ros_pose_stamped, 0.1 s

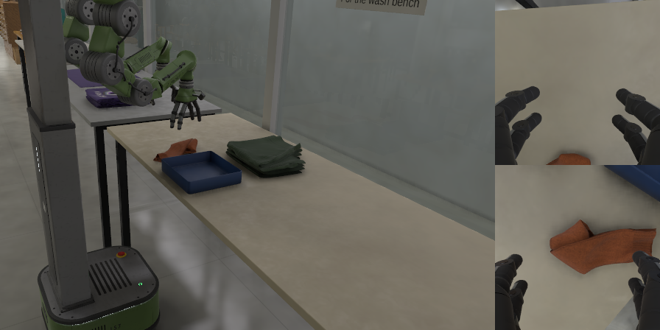R 407 -30 930, 0 1 -100, -88 -48 0, 126, tips 18 -74 146, 18 74 146, -18 74 147, -18 -74 147. L 433 273 948, 0 0 -100, 100 -9 0, 91, tips 18 54 146, 18 -53 146, -18 -54 147, -18 53 146. Base. Camera -368 -1621 1459, 53 76 -38, 83 -55 6
right_pose: {position: {x: 0.4073, y: -0.0300, z: 0.9301}, orientation: {x: -0.861, y: 0.508, z: 0.001, w: 0.003}}
right_gripper: {position: 0.1261}
right_thumb: {thumb_x: 0.0181, thumb_y: -0.0741, thumb_z: 0.1465}
right_index: {index_x: 0.0184, index_y: 0.0742, index_z: 0.1465}
right_middle: {middle_x: -0.0184, middle_y: 0.0738, middle_z: 0.1466}
right_ring: {ring_x: -0.0184, ring_y: -0.0740, ring_z: 0.1467}
left_pose: {position: {x: 0.4329, y: 0.2730, z: 0.9481}, orientation: {x: 0.737, y: 0.676, z: -0.001, w: 0.001}}
left_gripper: {position: 0.0912}
left_thumb: {thumb_x: 0.0183, thumb_y: 0.0537, thumb_z: 0.1462}
left_index: {index_x: 0.0184, index_y: -0.0535, index_z: 0.1463}
left_middle: {middle_x: -0.0184, middle_y: -0.0540, middle_z: 0.1468}
left_ring: {ring_x: -0.0184, ring_y: 0.0534, ring_z: 0.1463}
base: {forward: 0.0000, left: 0.0000, turn_left: 0.000}

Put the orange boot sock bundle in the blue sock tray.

right_pose: {position: {x: 0.4073, y: -0.0296, z: 0.9196}, orientation: {x: -0.861, y: 0.508, z: 0.001, w: 0.003}}
right_thumb: {thumb_x: 0.0181, thumb_y: -0.0733, thumb_z: 0.1466}
right_index: {index_x: 0.0184, index_y: 0.0741, index_z: 0.1466}
right_middle: {middle_x: -0.0184, middle_y: 0.0737, middle_z: 0.1467}
right_ring: {ring_x: -0.0184, ring_y: -0.0739, ring_z: 0.1468}
left_pose: {position: {x: 0.4328, y: 0.2733, z: 0.9484}, orientation: {x: 0.737, y: 0.676, z: -0.001, w: 0.001}}
left_gripper: {position: 0.0915}
left_thumb: {thumb_x: 0.0183, thumb_y: 0.0531, thumb_z: 0.1462}
left_index: {index_x: 0.0184, index_y: -0.0538, index_z: 0.1463}
left_middle: {middle_x: -0.0184, middle_y: -0.0538, middle_z: 0.1468}
left_ring: {ring_x: -0.0184, ring_y: 0.0538, ring_z: 0.1463}
